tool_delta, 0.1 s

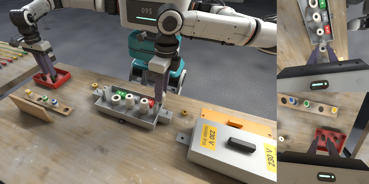R -459 446 633, 0 100 -1, -93 0 36, 36. L 73 387 399, 0 100 -1, 48 0 88, 34. Base. Camera 521, -1 68 73, 100 2 0

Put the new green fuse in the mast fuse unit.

R541475484500500501500 L500500500500500500467 B500500500
